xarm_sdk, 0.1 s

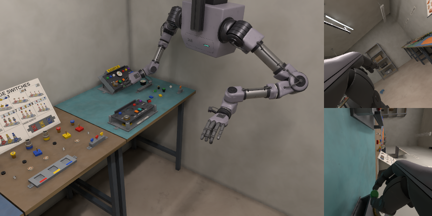R 184 -600 71, 49 -65 -59, 86 49 17, 5, tips 14 32 124, 22 60 125, 5 44 63, -12 42 56, -28 39 51. L 378 373 227, 60 22 -77, -72 -26 -64, 96, tips 15 12 123, 26 -105 124, 5 -106 125, -16 -106 122, -40 -102 103. Base. Camera 1211 1053 981, -56 -67 -49, -77 64 1
right.set_servo_cartesian([183.7, -600.2, 71.0, 163.5, 52.2, 106.3])
right.set_gripper_position(44)
right.move_thumb(14.3, 32.2, 123.7)
right.move_index(21.6, 60.1, 124.9)
right.move_middle(5.0, 44.3, 62.8)
right.move_ring(-11.7, 42.0, 56.1)
right.move_little(-27.5, 39.1, 51.3)
left.set_servo_cartesian([378.2, 373.4, 227.4, -140.1, -0.1, -70.3])
left.set_gripper_position(850)
left.move_thumb(15.0, 12.0, 123.1)
left.move_index(25.9, -105.5, 124.4)
left.move_middle(5.0, -106.2, 125.3)
left.move_ring(-16.1, -106.3, 121.7)
left.move_little(-39.7, -102.0, 103.2)
base.move(0.0, 0.0, 0.0)

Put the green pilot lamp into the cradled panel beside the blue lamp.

right.set_servo_cartesian([212.8, -593.7, 84.3, 166.9, 50.0, 117.0])
right.set_gripper_position(0)
right.move_thumb(17.1, 44.8, 119.8)
right.move_index(20.6, 47.2, 120.0)
right.move_middle(5.0, 45.3, 62.8)
right.move_ring(-11.7, 43.0, 56.1)
right.move_little(-27.5, 40.1, 50.3)
left.set_servo_cartesian([378.4, 373.4, 227.4, -140.0, -0.1, -70.2])
base.move(0.1, -0.1, 0.0)
